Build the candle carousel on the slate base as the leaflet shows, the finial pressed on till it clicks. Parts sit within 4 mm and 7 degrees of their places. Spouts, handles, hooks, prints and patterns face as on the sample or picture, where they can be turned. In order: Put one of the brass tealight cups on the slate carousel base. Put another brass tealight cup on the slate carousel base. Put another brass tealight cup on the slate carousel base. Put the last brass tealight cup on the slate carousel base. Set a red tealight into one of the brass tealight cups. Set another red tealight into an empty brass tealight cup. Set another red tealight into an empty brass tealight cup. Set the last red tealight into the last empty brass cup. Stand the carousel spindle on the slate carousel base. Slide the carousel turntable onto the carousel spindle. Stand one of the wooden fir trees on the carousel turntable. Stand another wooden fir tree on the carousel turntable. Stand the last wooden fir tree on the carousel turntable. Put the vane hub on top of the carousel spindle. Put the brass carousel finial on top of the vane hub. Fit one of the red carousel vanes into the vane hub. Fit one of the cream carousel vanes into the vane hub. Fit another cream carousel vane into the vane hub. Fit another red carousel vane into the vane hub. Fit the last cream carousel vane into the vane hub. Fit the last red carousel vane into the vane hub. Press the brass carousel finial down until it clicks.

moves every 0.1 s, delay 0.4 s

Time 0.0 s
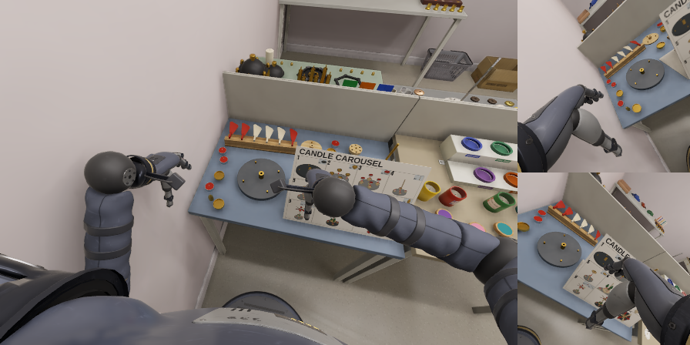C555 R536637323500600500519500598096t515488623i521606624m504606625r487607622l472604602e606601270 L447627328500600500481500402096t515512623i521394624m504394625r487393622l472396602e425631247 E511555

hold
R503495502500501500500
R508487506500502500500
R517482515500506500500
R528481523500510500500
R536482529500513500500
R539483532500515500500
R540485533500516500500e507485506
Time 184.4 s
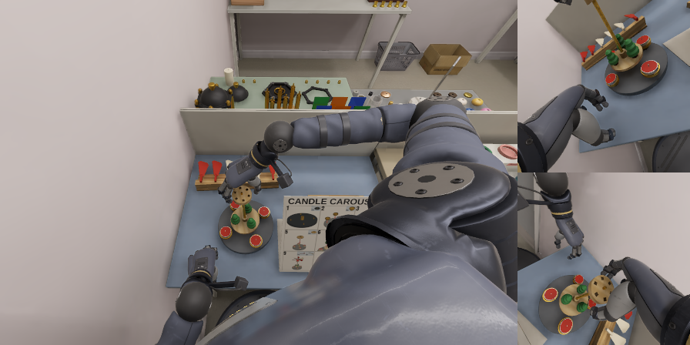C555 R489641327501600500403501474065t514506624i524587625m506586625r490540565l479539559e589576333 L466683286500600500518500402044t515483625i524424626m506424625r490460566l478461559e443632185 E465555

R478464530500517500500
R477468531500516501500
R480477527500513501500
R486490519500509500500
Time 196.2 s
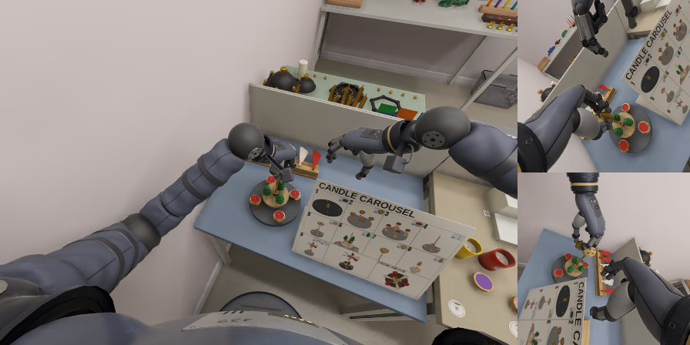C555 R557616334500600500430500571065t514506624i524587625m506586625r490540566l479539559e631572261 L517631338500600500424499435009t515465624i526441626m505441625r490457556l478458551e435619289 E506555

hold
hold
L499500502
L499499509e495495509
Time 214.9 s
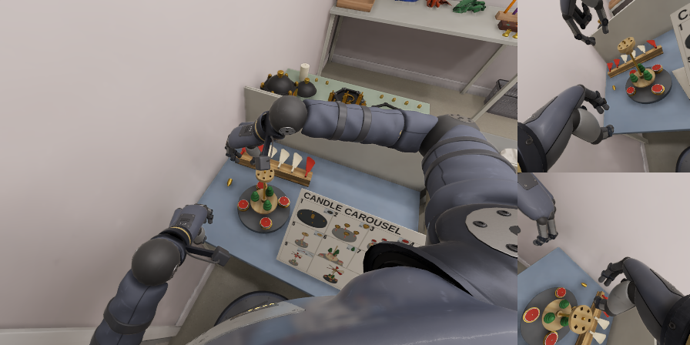C555 R487625342507598519406500533028t515526624i524569625m506569625r490540566l479539559e587583324 L462647298501599512497512401030t515476624i523431625m507431625r490460566l479461560e423630203 E479555

R459535484516501494500t500499500e444526491 L466537476504486502500e505482462
R458535485516501494500e444525486 L465537477504486501500
R460536484516501494500e445523481 L466537478504485501500
R462535486516501495500e448519478 L469535480504486502500
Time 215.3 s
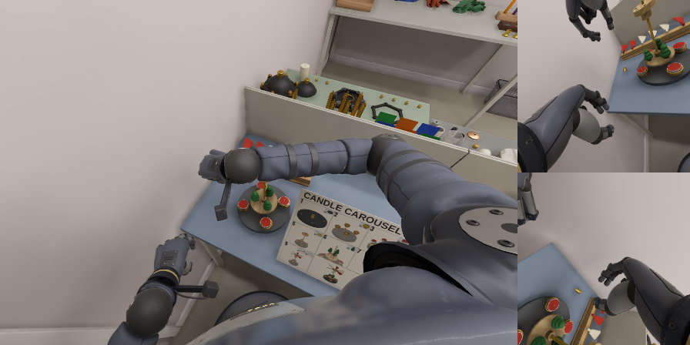C555 R470639336516589542406501535031t515524625i523570625m506570626r490540566l478539560e564597324 L449662286497598518519518403030t515476624i523431625m507431625r490460566l479461560e422621180 E479555

R469530489514500496500 L477531485503490502500
R478525495511500496500 L485524491501493502500
R492522506 L493513496
R504521516502500499500 L499504499500499500500
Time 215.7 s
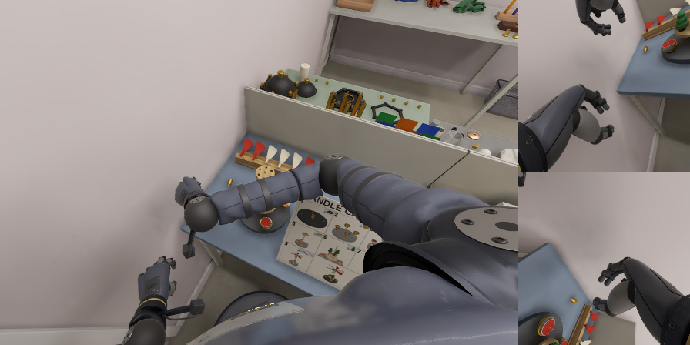C555 R455652330523578558407501536032t515523625i523570625m506570626r490540566l478539560e546605319 L436676277492597522536523410030t515476624i523431625m507431625r490460566l479461560e427617170 E479555

R513525527
R517530533
R520533537e515499506
R520534538e512498505
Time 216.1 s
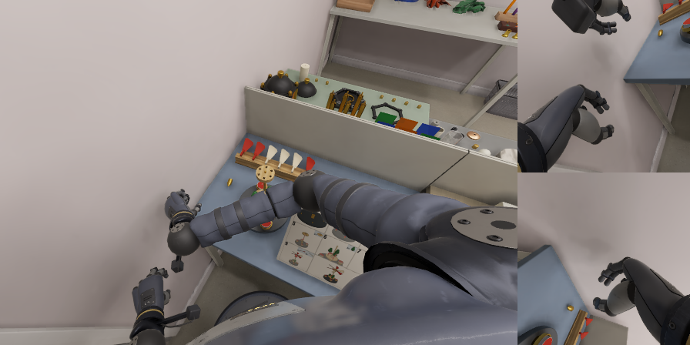C555 R447662331527568568407500537032t515523625i523570625m506570626r490540566l478539560e532610312 L430685274488597523543526413030t515476624i523431625m507431625r490460566l479461560e435617167 E479555

R519533539
R519533537
R519533537
R518531535 L500500500
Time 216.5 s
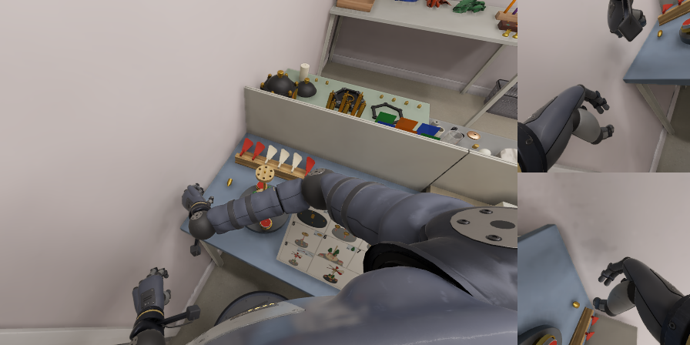C555 R454675345527568568407500537032t515523625i523570625m506570626r490540566l478539560e537610313 L431684274489597523543526413030t515476624i523431625m507431625r490460566l479461560e434616167 E479555

R514524528
R510518519
R505509510
R502503503
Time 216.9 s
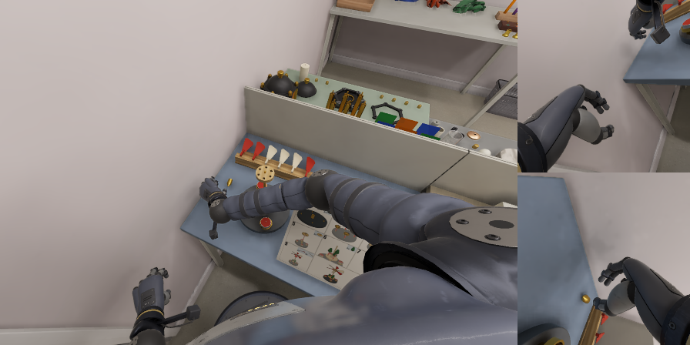C555 R463691363528568568407501537032t515523625i523570625m506570626r490540566l478539560e539611312 L431685274489597523543526413030t515476624i523431625m507431625r490460566l479461560e434617167 E479555

hold
hold
hold
hold
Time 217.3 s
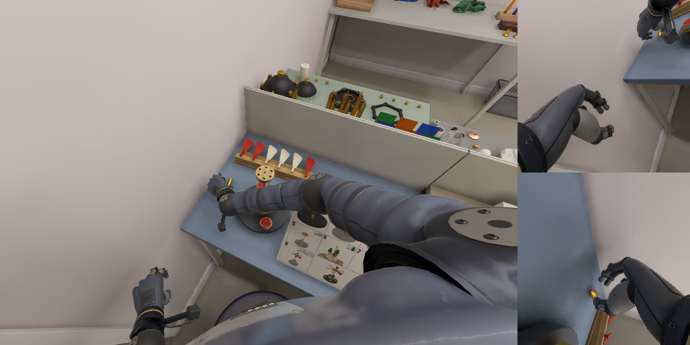C555 R466696368527568568407500537032t515523625i523570625m506570626r490540566l478539560e537612311 L431685274489597523543526413030t515476624i523431625m507431625r490460566l479461560e434617167 E479555

hold
R502504505
R504507510
R504509511
R503508509
R503508508
R503507507
